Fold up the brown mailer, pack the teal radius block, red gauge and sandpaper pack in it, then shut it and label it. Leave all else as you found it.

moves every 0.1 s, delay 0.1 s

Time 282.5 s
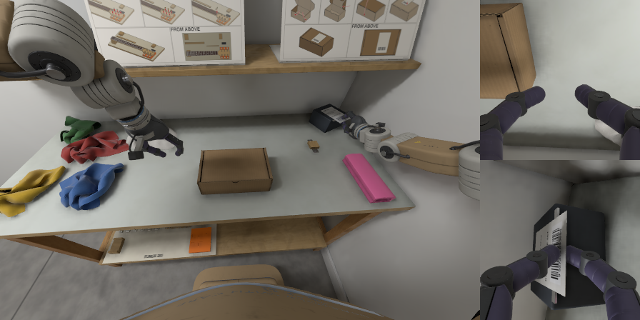C549 R618610405510532594518593467000t500492646i500508647e612557290 L446589332508597524400509496028t500522646i500478647e398509285 E497549

Rt500504498i500493497
Rt500506496i500490495
Ri500491496
Rt500507497
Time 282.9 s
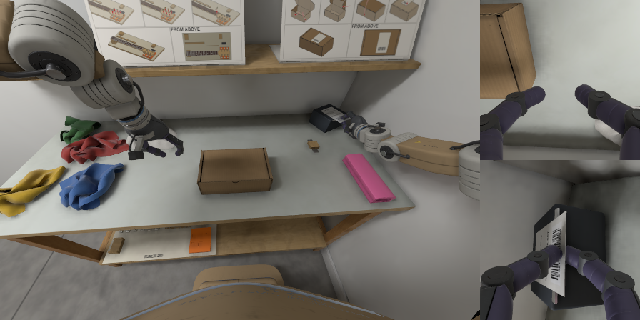C549 R618610405510532594518593467000t500493646i500507646e612557290 L446589332508597524400509496028t500522646i500478647e398509285 E497549

hold
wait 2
R499478494
R498460488
R493455476i500490496
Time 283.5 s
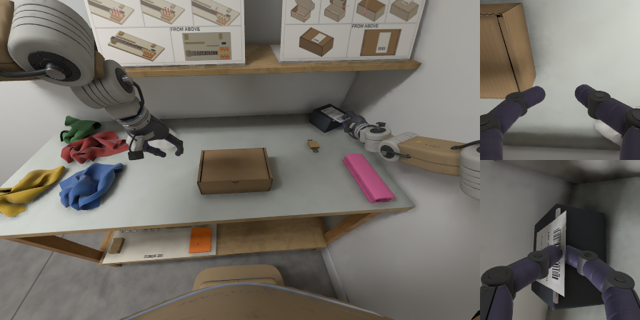C549 R618608404510532594518593467000t500494645i500507647e614555289 L446589332508597524400509496028t500522646i500478647e398508285 E497549

R485463468e526472478
R472475472
R460483479500500500500
R452487484500501500500
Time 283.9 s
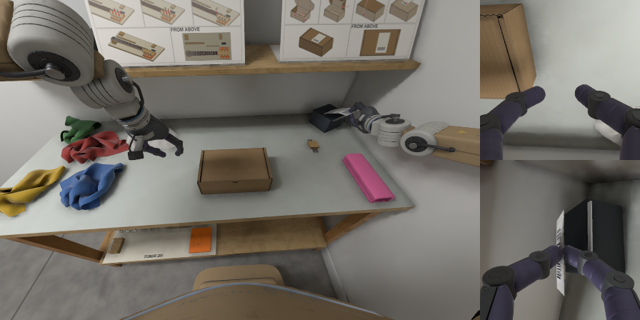C549 R612593394510532594518593467000t500495645i500507647e624544281 L446589333508597524400509496028t500522646i500478647e397509286 E497549

R451488485
R450489485
R451492485500501500500e484497517
R450495485
